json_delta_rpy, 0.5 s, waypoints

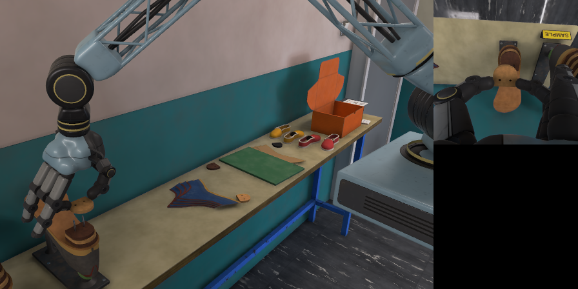R 564 611 1025, 13 2 -99, -12 99 1, 40, tips 0 -34 158, 30 106 172, 0 29 160, -30 98 175. Camera -156 871 1468, 67 -63 -39, -68 -74 1

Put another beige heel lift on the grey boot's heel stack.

{"arm": {"position": {"x": -7.5, "y": 11.4, "z": -14.6}, "rotation": {"roll": 0.2, "pitch": 0.0, "yaw": 0.1}, "grip": 0.16, "thumb": {"thumb_x": 0.0, "thumb_y": 7.5, "thumb_z": -2.9}, "index": {"index_x": 0.0, "index_y": 2.1, "index_z": -1.0}, "middle": {"middle_x": 0.0, "middle_y": -11.4, "middle_z": -4.5}, "ring": {"ring_x": 0.0, "ring_y": -0.4, "ring_z": 0.2}}}
